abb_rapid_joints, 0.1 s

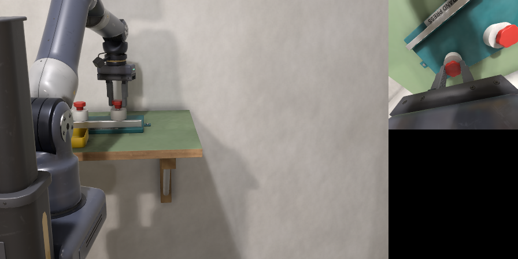R joints 4 48 58 0 74 4, 623 -39 70, 0 0 -100, 15 99 0, 34. Torso joints 451. Camera -867 -366 406, 96 5 -27, 6 -100 0
MoveAbsJ [4.0,47.7,58.1,0.0,74.4,4.5], vmax, fine, tool0;
g_MoveTo 33.6;
Set_torso [451.4];

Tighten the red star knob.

MoveAbsJ [3.8,47.7,58.1,-0.4,74.1,34.1], vmax, fine, tool0;
g_MoveTo 0.0;
